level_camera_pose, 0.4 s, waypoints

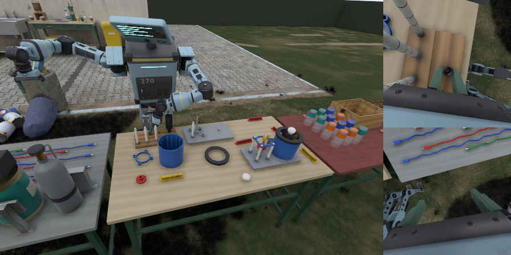R -915 504 996, 0 100 0, -97 0 -23, 110. L -257 780 1010, -42 90 -10, -22 0 98, 23. Base. Camera 833, 3 59 80, 100 -4 0
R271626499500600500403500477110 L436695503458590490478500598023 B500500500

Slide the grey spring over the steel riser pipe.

L438666503458590490477500597018
